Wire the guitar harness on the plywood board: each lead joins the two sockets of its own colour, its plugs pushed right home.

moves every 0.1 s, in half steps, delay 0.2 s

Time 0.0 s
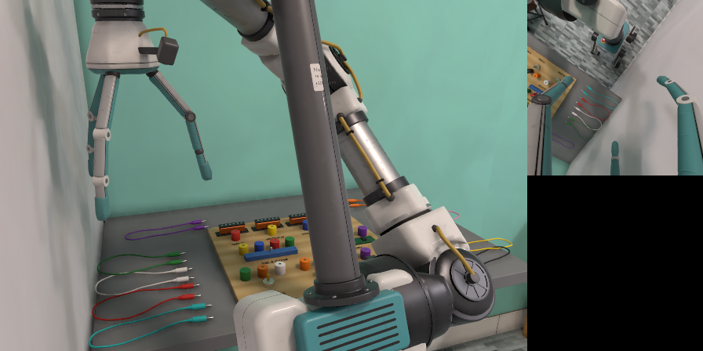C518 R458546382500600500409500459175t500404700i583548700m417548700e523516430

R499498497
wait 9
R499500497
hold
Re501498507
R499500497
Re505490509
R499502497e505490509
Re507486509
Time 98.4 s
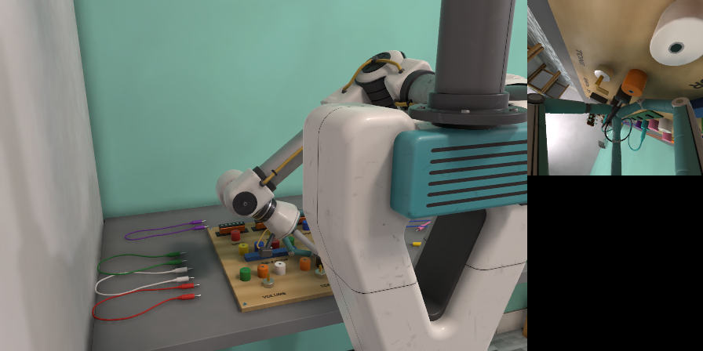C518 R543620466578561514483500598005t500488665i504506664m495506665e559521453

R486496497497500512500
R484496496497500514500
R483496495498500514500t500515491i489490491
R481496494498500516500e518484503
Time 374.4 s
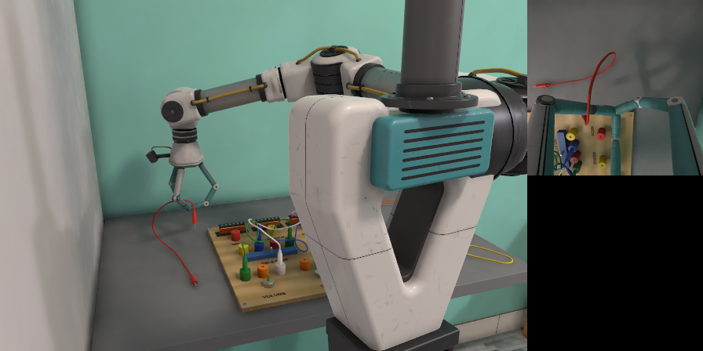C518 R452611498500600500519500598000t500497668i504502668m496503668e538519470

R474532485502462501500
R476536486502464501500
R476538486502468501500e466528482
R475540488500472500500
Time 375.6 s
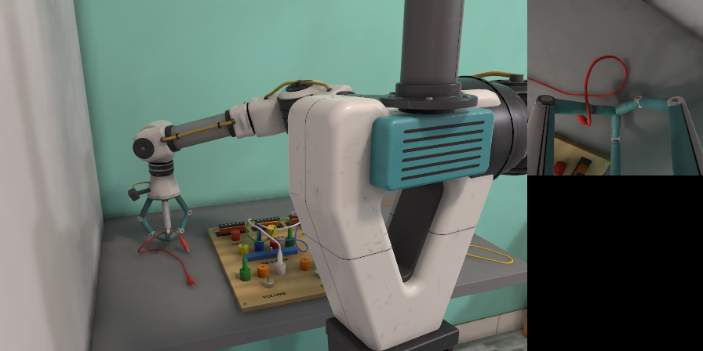C518 R437629493500600500471500596000t500497668i504502668m496503668e521534459

hold
hold
R500498496
hold
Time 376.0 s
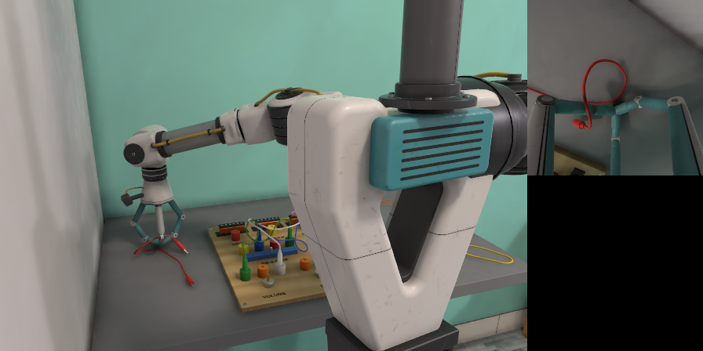C518 R434632492500600500469500595000t500497668i504502668m496503668e517537455

hold
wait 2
R500498496
hold
hold
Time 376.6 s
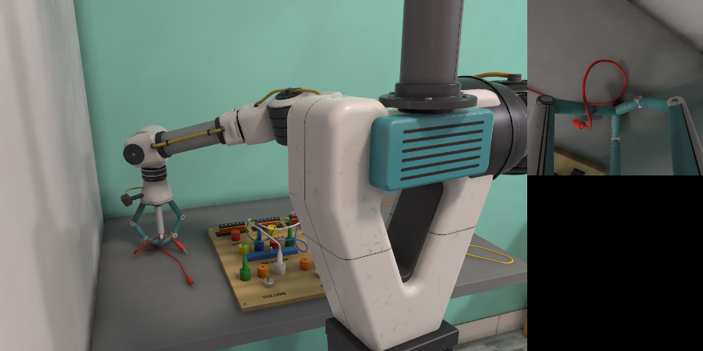C518 R434632492500600500469500595000t500497668i504502668m496503668e517537455

R501498496
hold
hold
hold
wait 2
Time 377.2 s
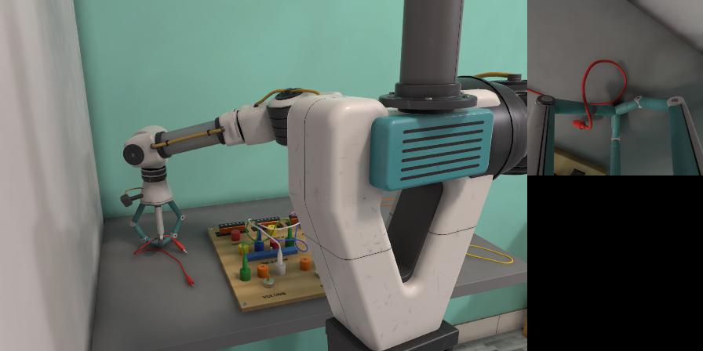C518 R434632492500600500469500595000t500497668i504502668m496503668e516537455

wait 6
Rt500513493i482490490m517489490
Rt500496509i498499508m501498508
Rt500473522i518511520m481510520
Rt500465522i528517521m471516521
Rt500465517i531519516m470517516
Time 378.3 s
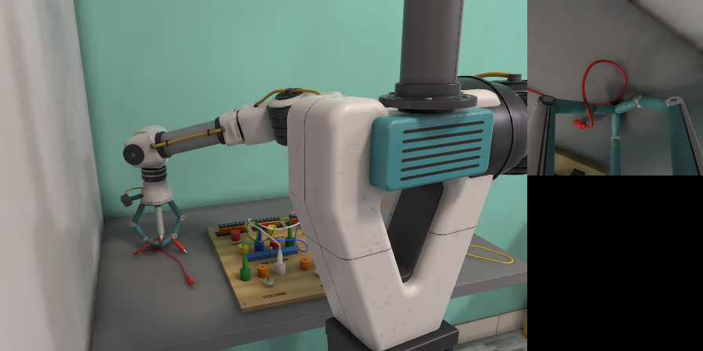C518 R434632492500600500469500595000t500493674i505502675m496503674e516537455

Rt500468511i527516510m474515510
Rt500472507i522513507m479512507
Rt500476505i518511505m481510505
R502532490t500480504i515509504m484509504
